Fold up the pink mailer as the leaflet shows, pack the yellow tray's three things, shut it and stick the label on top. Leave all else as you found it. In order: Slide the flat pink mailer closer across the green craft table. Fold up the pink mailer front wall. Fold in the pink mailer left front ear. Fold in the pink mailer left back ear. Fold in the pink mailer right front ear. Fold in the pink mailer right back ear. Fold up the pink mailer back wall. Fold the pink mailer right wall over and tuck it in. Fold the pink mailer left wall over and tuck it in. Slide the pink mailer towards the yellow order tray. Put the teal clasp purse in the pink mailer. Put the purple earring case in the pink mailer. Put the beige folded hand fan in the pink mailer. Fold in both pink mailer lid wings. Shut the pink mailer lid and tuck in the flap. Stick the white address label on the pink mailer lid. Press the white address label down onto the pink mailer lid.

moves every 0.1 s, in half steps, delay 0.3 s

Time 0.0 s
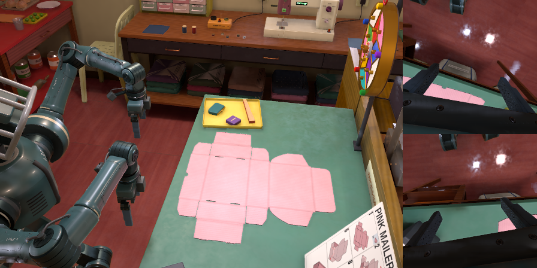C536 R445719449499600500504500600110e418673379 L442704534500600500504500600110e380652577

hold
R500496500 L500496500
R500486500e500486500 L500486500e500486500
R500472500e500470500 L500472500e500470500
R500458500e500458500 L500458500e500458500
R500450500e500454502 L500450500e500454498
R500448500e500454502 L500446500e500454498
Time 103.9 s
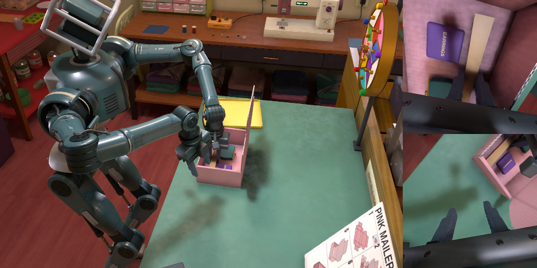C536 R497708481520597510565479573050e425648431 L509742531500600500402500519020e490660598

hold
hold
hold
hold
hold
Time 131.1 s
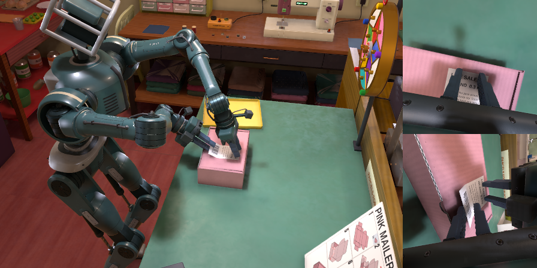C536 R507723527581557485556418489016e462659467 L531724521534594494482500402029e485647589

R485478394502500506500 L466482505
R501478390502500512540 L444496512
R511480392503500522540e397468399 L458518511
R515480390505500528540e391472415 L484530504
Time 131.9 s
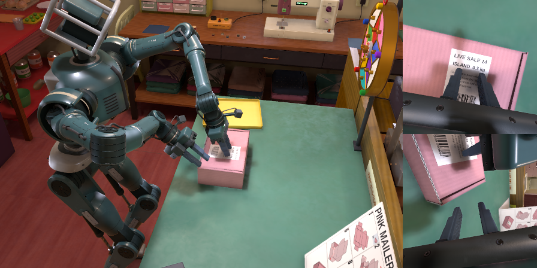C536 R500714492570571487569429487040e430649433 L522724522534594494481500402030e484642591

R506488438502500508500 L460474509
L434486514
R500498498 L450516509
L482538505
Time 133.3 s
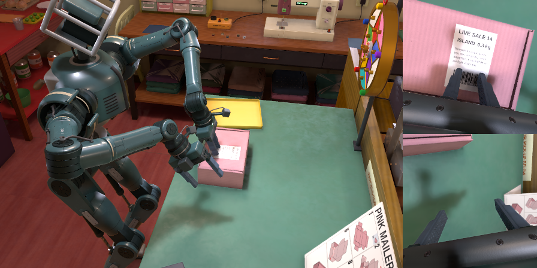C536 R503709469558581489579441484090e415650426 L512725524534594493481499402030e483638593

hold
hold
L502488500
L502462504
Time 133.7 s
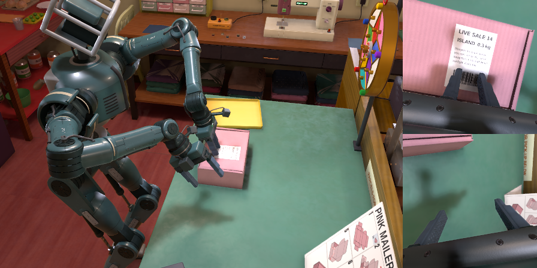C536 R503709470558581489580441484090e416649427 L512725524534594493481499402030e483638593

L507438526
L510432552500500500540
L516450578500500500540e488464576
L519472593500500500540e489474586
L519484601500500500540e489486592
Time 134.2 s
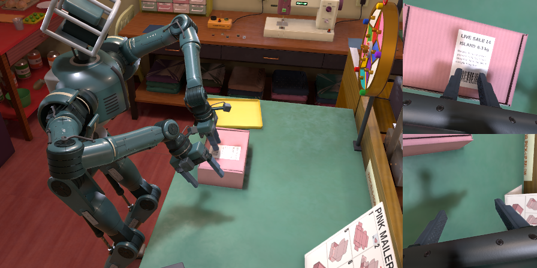C536 R503710469558581489580442484090e416649427 L512717526533594494481500402030e482634597

L521486601500500500537e487492594
L521486601
L519486599e483514597
L519486601e481528601
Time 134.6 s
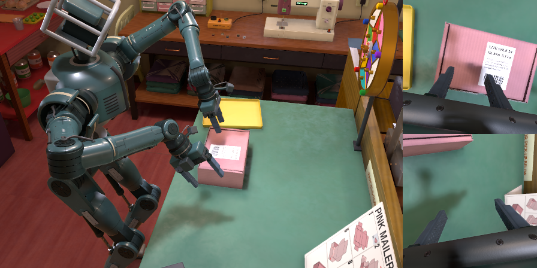C536 R503710470558581489580441484090e416649427 L516710545534594493481500402062e479628615

L519486597502500502500e477528593
L516488582e478528575
L512492560e484530557
L507496532e491520530
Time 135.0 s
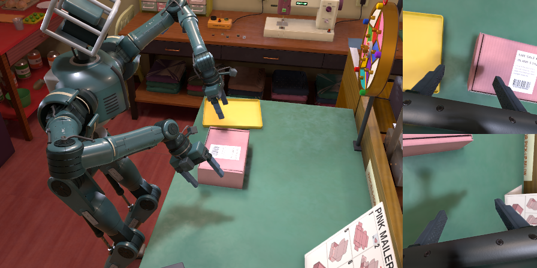C536 R503710470558581489580442484090e416649427 L520706567534594493481499402090e475631637

hold
L500500500
hold
L500500500
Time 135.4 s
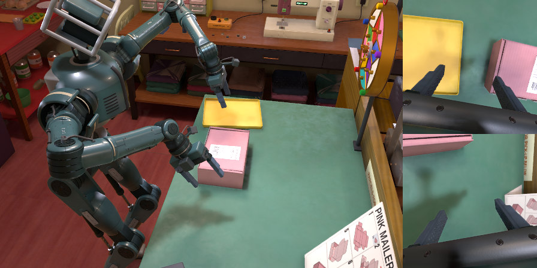C536 R503710470558581489580442484090e416649427 L523704581533594493481500402090e472637650

hold
hold
hold
hold
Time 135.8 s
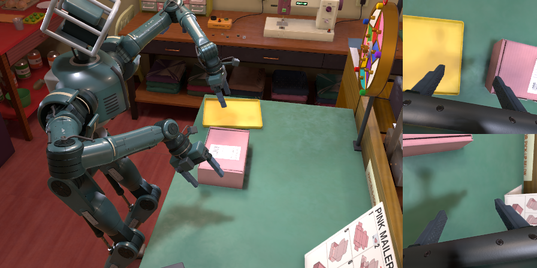C536 R503710470558581489580441484090e416649427 L523704581533594494481500402090e472636650

hold
hold
hold
hold
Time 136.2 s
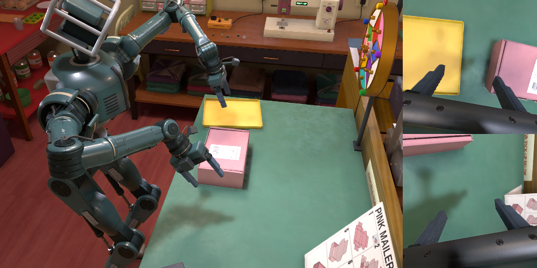C536 R503710470558581489580441484090e416649427 L523704581533594494481500402090e472636649

hold
hold
hold
hold
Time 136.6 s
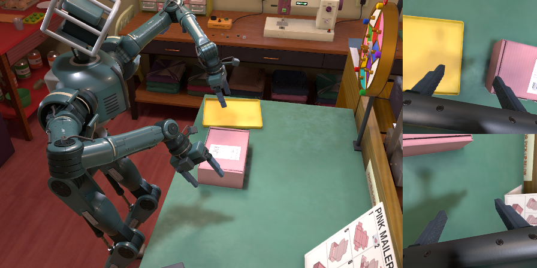C536 R503710470558581489580441484090e416649427 L523704581533594494481500402090e472636649

done
